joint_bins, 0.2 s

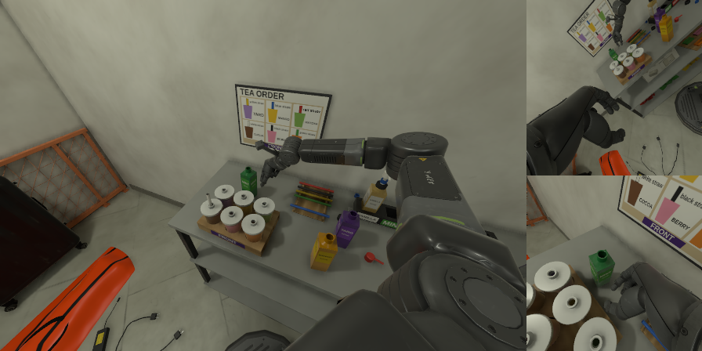R joints 91 62 -105 94 71 -45 78, 542 -315 170, 2 43 -90, 88 -43 -19, 12, tips 16 28 125, 15 66 126, 7 43 74, -10 40 66, -22 39 59. L joints 56 78 -24 114 112 -87 -21, 350 313 379, 0 0 -100, -50 87 0, 37, tips 15 -20 124, 24 -73 125, 7 -73 125, -10 -40 66, -22 -39 60. Torso joints 363. Base. Head -30 40. Camera 67 -42 664, 66 -38 -65, -50 -87 0

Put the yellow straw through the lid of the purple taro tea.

137 125 116 121 121 110 133 31 128 128 128 128 128 128 128 128 128 128 128 128 128 128 128 130 127 128 127 128 126 129 99 128 128 128 128 128 128 128 128 128 128 128 128 128 128 128 126 128 128 128 128 128
